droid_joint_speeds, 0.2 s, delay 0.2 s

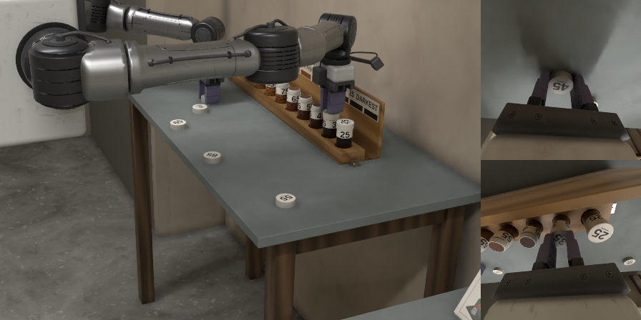R joints 90 7 -97 52 -85 85 -136, 668 -44 921, 0 0 -100, 1 -100 0, 20. L joints 65 58 -76 100 76 -86 42, 512 346 834, 0 0 -100, 1 -100 0, 38. Torso joints 426. Base. Camera -158 -1482 1518, 35 84 -41, 92 -38 1

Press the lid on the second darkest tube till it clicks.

[-0.09, 0.02, -0.03, 0.06, -0.05, -0.09, 0.04, 0.79, 0.00, 0.01, 0.00, 0.01, 0.00, 0.00, 0.00, 0.68, 0.000, 0.000, 0.000, 0.00]
